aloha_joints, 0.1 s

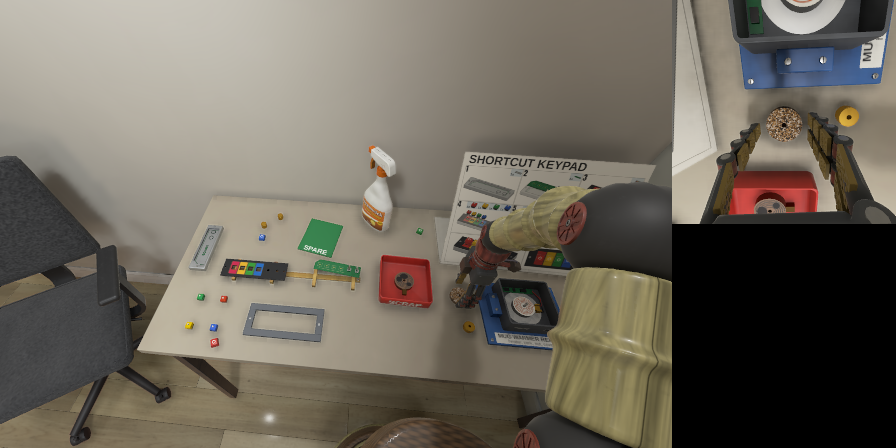R joints 8 15 38 93 0 33 -106, 556 -73 39, 1 0 -100, -99 -13 -1, 70. Torso joints 249. Base. Camera 53 208 878, 62 14 -77, 22 -98 0
[0.140, 0.256, 0.668, 1.628, 0.001, 0.577, -1.844, 0.53, 0.249, 0.000, 0.000, 0.000]

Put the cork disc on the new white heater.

[0.140, 0.276, 0.678, 1.620, 0.000, 0.558, -1.842, 0.37, 0.249, 0.000, 0.000, 0.000]
